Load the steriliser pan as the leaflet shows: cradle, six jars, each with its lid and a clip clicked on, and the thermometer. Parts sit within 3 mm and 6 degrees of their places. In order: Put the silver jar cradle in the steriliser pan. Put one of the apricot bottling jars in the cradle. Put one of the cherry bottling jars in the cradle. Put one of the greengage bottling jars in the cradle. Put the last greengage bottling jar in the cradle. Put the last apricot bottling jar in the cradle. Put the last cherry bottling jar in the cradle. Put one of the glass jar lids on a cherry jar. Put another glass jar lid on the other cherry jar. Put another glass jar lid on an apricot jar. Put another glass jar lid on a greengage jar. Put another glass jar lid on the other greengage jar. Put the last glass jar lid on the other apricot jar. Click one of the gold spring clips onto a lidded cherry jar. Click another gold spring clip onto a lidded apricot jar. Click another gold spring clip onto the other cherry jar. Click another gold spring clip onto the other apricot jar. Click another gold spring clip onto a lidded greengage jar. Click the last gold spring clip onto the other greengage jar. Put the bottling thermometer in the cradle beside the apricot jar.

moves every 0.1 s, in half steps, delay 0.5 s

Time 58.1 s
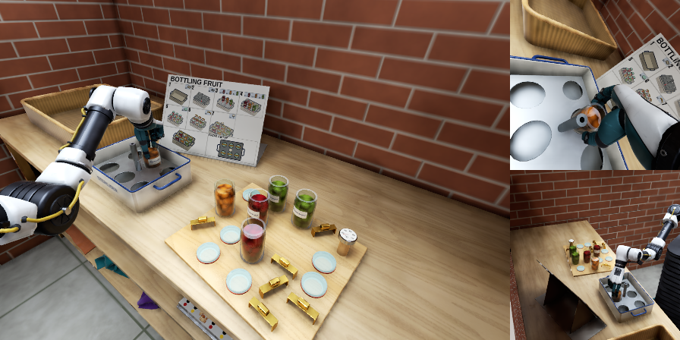C535 R416604429501600501481499598059t515510624i524584625m507584625r490541564l478539559e402582334

R589488442
R596490437
R596490437
R596488437
R596490437
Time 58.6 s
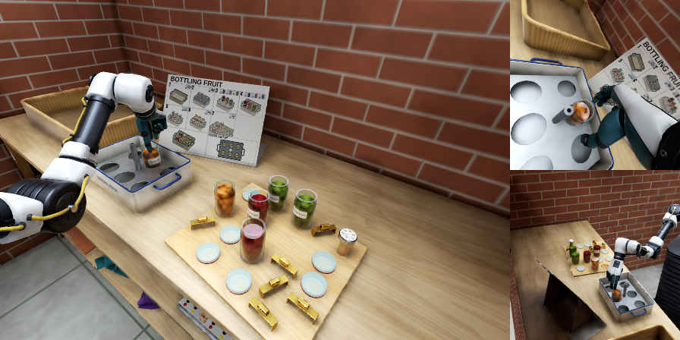C535 R424595423501600501481499598067t515506624i524588625m507588625r490540566l478539559e410583332

R595490436
R596490437
R596488437
R596490437
R595488436
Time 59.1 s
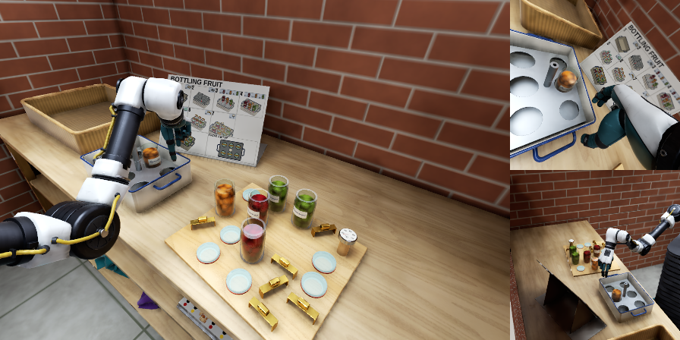C535 R448593408501600501481499598067t515506624i524588625m507588625r490540566l478539559e432587321

R595490436
R596488437
R595490439499500501500
R592490439
R587490442
